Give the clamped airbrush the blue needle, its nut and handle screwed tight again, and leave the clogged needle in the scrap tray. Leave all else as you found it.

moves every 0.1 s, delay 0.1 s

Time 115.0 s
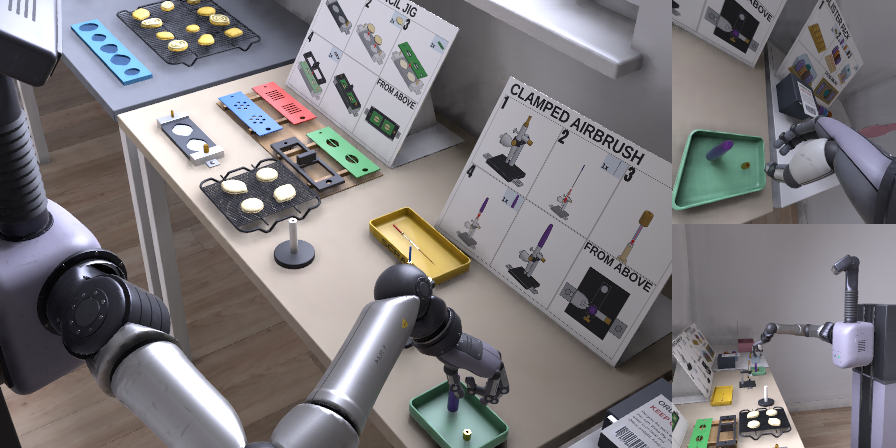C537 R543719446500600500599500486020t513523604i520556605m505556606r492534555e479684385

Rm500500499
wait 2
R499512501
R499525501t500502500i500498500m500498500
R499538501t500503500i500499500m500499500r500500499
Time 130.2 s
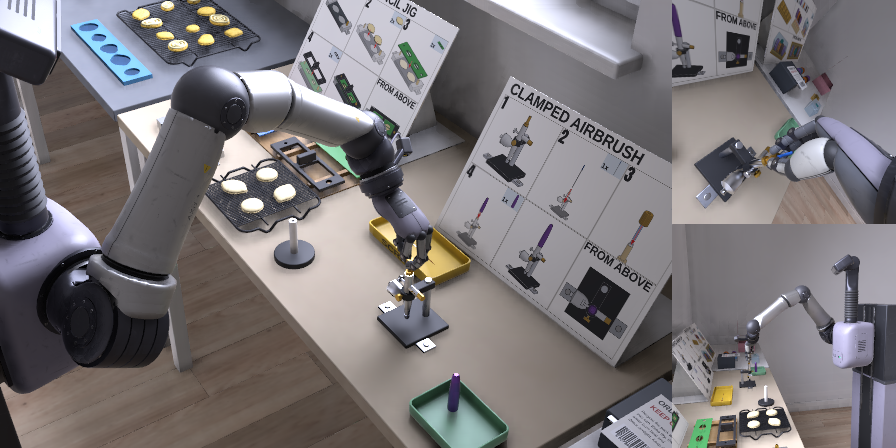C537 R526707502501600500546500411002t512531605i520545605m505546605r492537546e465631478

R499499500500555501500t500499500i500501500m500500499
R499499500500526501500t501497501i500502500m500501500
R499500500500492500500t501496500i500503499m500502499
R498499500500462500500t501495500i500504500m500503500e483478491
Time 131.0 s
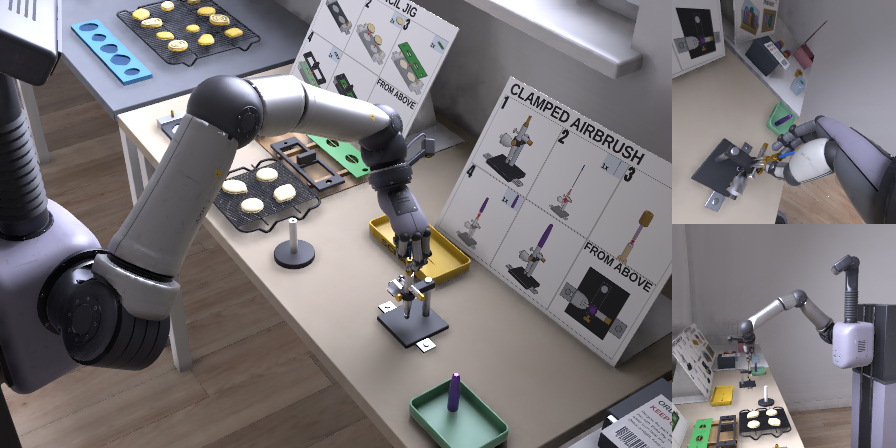C537 R526707502500600500555500417015t513525605i520552605m505553605r492536549e462626475

R497499500500435500500r500499504e490472461
R497499501500435500500r500499504
R497499500500435500500
R497499500500435500500e516489446
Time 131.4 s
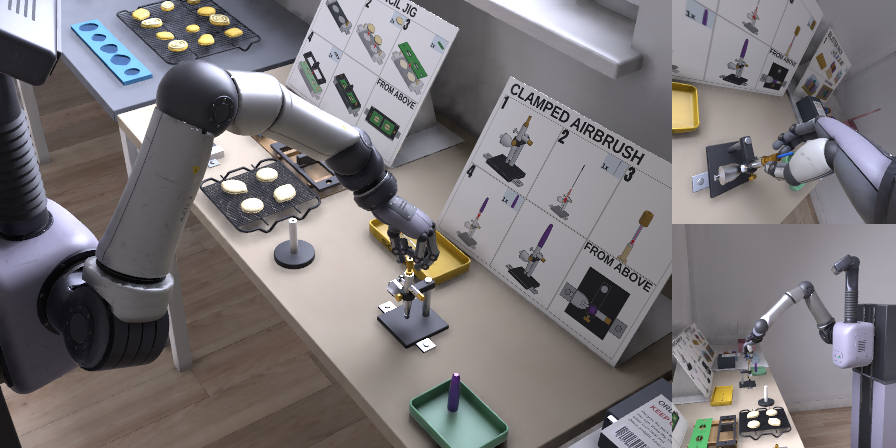C537 R526707502500600500598500479016t513525605i520553605m505553605r492534555e460618461

R498500500500435500500
R498500500501437500500
R499500500501441500500
R499499501501444500500
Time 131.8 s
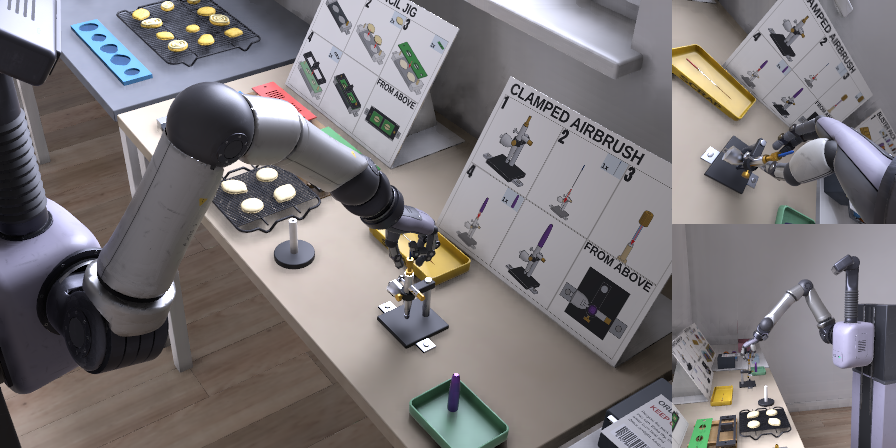C537 R525707502500600499585501553016t513525605i520553605m505553605r492534556e473620436

R500499501500444500500e560579418
R501499499500443500500
R502499497501441500500
R501499497501439500500
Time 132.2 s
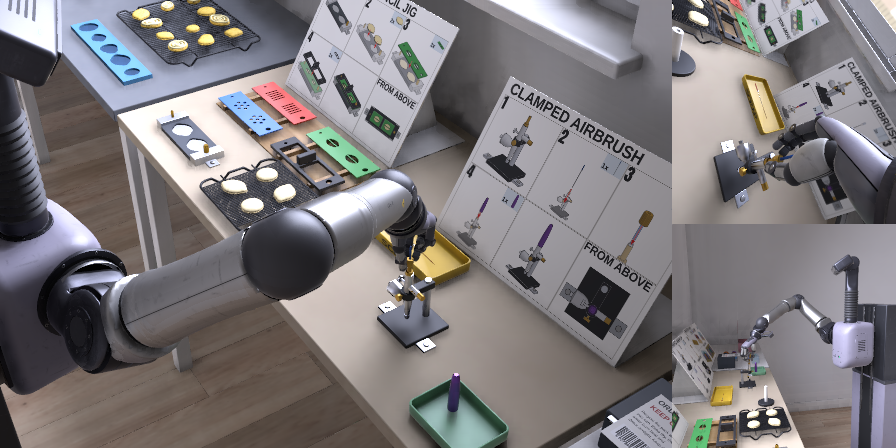C537 R525707502500600499534501594016t513525605i520553605m505553605r492534556e491646414

R500499498501437500500
R500499500501435500500
R500499501502434500500
R499499501502436500500t500505499i500497500m500496500
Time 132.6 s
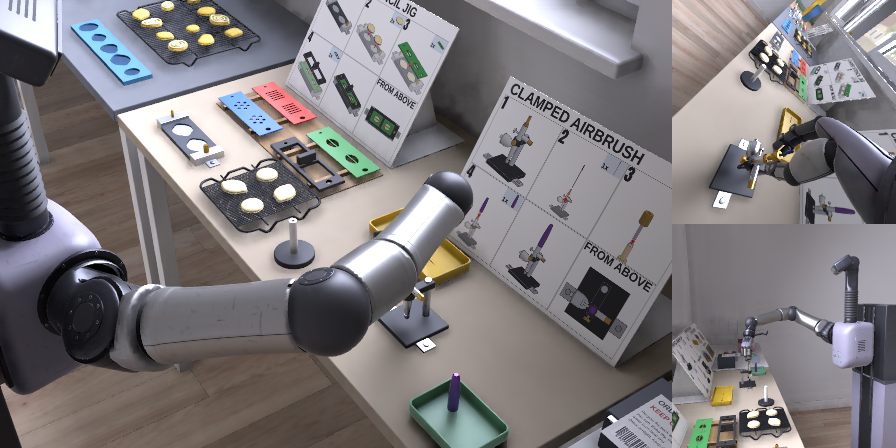C537 R526707501500600498461502592016t513525605i520553605m505553605r492534556e498656422

R498499501502448500500t500506499i500496500
R498499501501462500500t500506500i500496500m500496500
R498499501500479500500i500496500m500495500
Rt500503500i500496500
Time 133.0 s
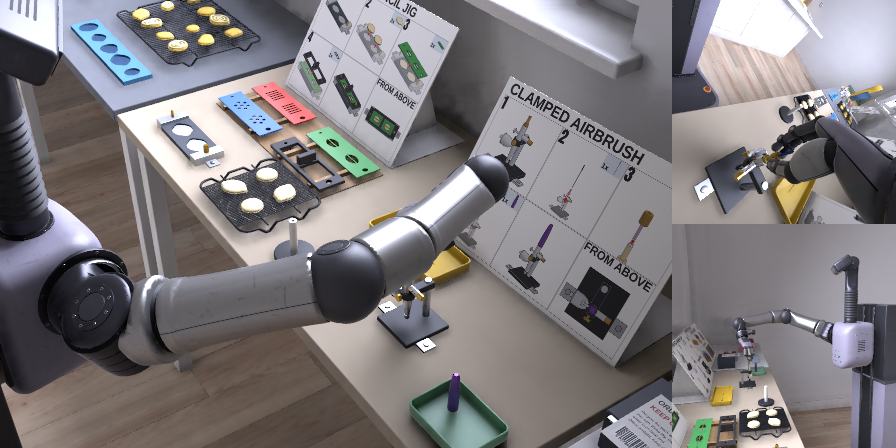C537 R526707501500600501417500556007t513530604i520549605m505549605r492534556e500658435

Rt500499500i500495500
R499499500i500495500m500501500
Rt500504499i500499500m500499500
R499499500500500500500t500509498i499499499m500497499r500500499
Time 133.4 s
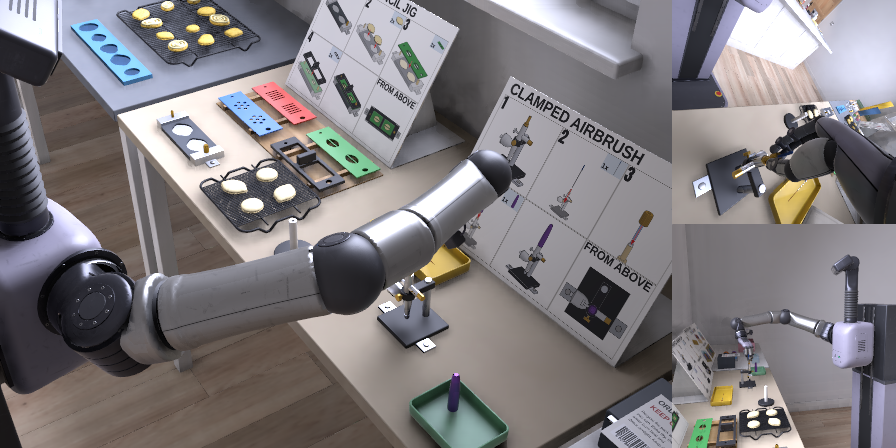C537 R526707502500600500414500552006t513529605i520545606m506548605r492534556e500658436

R500499500500508500500t500508498i499500499r500500497
R499499500500524500500i499498499
R498499500500542500500m499496498e495498459
R498499499500556500500r500500498
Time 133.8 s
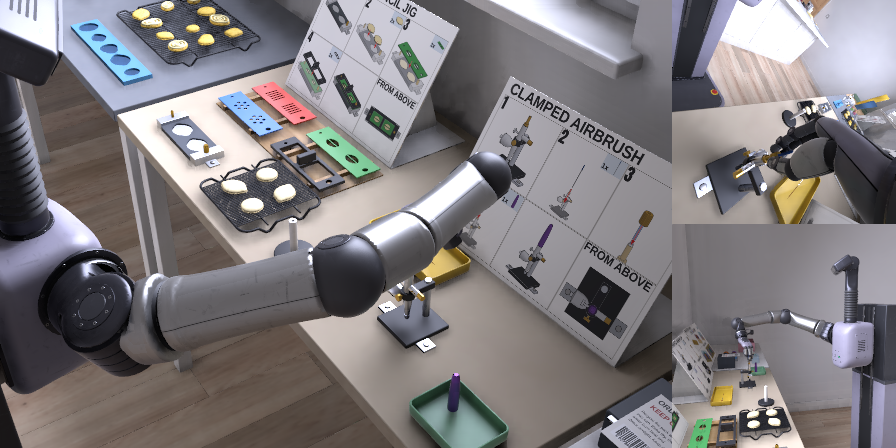C537 R526707501500600500424500565003t513531605i520547606m506547606r492534553e499657429

R498499500500564500500i499496498r500500498
R498499501501567500500t501507498r500500498
R498499501501565500500t501508498i499495498m500495498r500500498
R498499502502561500500r500500498
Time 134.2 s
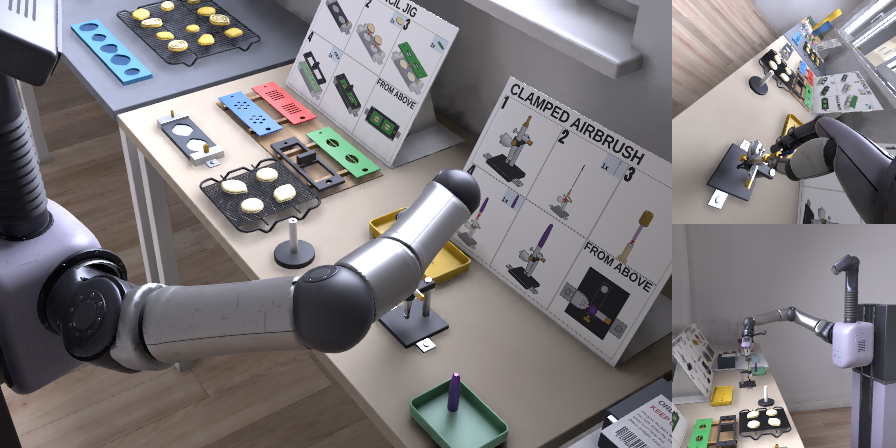C537 R526707501500600498488502599003t513532604i520547605m505547605r492534551e494652414

R498499502501558500500t501508497r500500498
R498499502501557500500m500496498r500501498
R498499501501556500500e450423561
R499499500501557499500
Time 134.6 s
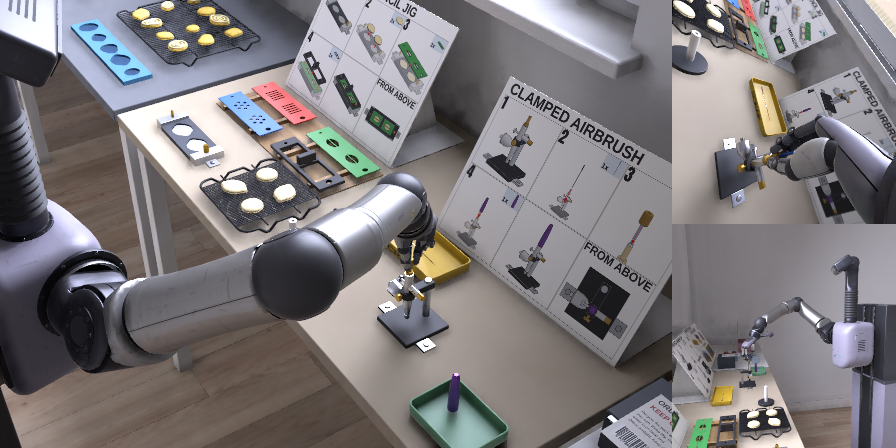C537 R525708502500600499554501584002t512531604i520545605m505546605r492535548e482630423

R499498500501560499500e437449592
R500498501500563499500i499497499r500501499
R500499501500567499500
R500499501500569499500
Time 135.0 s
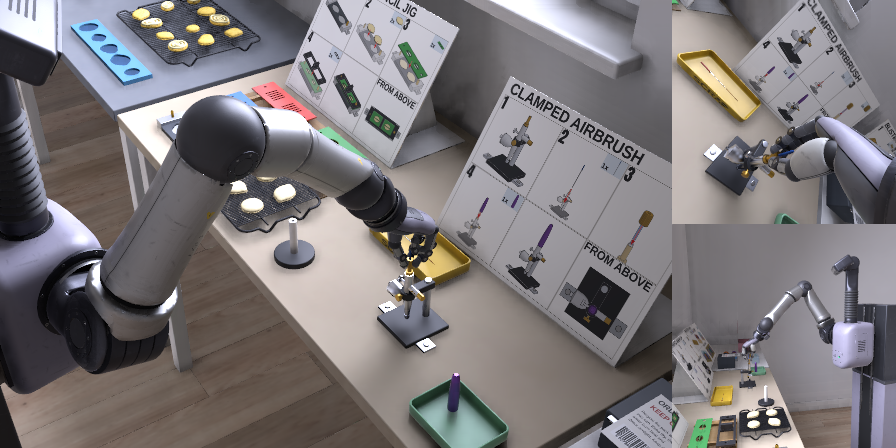C537 R525707502499600500596501528002t512532604i520546605m505547605r492536547e463617453

R500499501500570499500e488514556
R500499501500570499500
R499500501500570500500
R499500501500569500500e517533538
